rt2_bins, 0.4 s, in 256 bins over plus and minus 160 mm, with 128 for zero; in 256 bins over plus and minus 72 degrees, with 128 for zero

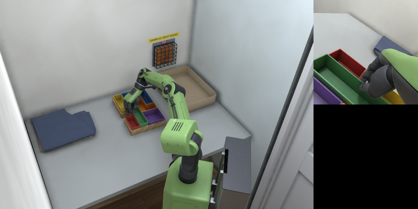R 424 -570 58, -2 15 -99, 65 75 10, 0, tips 16 41 123, 21 53 126, 4 50 124, -12 47 121. Base. Camera 30 756 1305, 14 -74 -65, -98 -21 2

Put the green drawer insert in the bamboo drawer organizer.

0 128 128 123 127 129 128 254 127 128 128 128 127 127 128 129 129 128 128 128 128 128 128
